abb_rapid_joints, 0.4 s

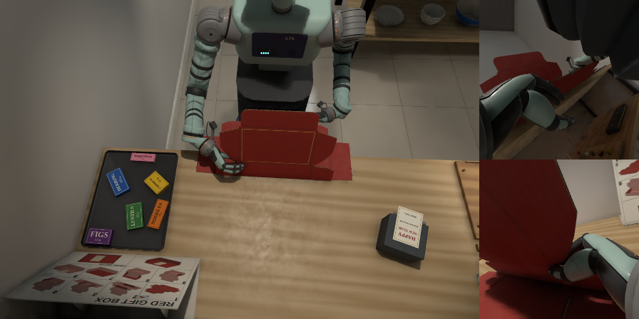R joints 19 18 1 108 91 -67 42, 498 -108 921, -2 93 -36, 99 8 14, 0, tips 14 32 104, 18 43 105, 3 45 106. L joints -30 12 -6 120 129 -64 -87, 266 114 806, 49 -70 -53, -30 44 -85, 30, tips 13 -18 105, 18 -60 105, 4 -61 105. Torso joints 221. Base. Camera 961 -50 1924, -43 -6 -90, -8 100 -3
T_ROB_R: MoveAbsJ [18.7,17.9,0.6,108.4,90.7,-66.7,42.3], vmax, fine, tool0;
T_ROB_R: g_MoveTo 0.0;
T_ROB_R: Set_thumb [13.7,32.3,104.5];
T_ROB_R: Set_index [17.6,42.6,105.1];
T_ROB_R: Set_middle [3.4,44.8,106.3];
T_ROB_L: MoveAbsJ [-29.6,12.1,-5.6,120.0,129.5,-63.6,-87.3], vmax, fine, tool0;
T_ROB_L: g_MoveTo 30.3;
T_ROB_L: Set_thumb [13.0,-17.8,104.5];
T_ROB_L: Set_index [18.0,-60.4,104.9];
T_ROB_L: Set_middle [3.7,-61.0,105.1];
Set_torso [221.2];
Set_base [0.0,0.0,0.0];

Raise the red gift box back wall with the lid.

T_ROB_R: MoveAbsJ [27.5,24.4,-3.8,103.6,86.9,-75.8,79.4], vmax, fine, tool0;
T_ROB_R: Set_thumb [14.7,46.4,98.4];
T_ROB_R: Set_index [17.1,35.7,102.2];
T_ROB_R: Set_middle [3.6,37.8,102.9];
T_ROB_L: MoveAbsJ [-29.5,12.1,-5.6,120.1,129.4,-63.5,-87.2], vmax, fine, tool0;
T_ROB_L: g_MoveTo 29.7;
T_ROB_L: Set_thumb [12.5,-17.8,104.5];
T_ROB_L: Set_index [18.1,-60.3,104.9];
T_ROB_L: Set_middle [3.4,-60.0,105.1];
Set_base [0.0,-0.1,0.0];
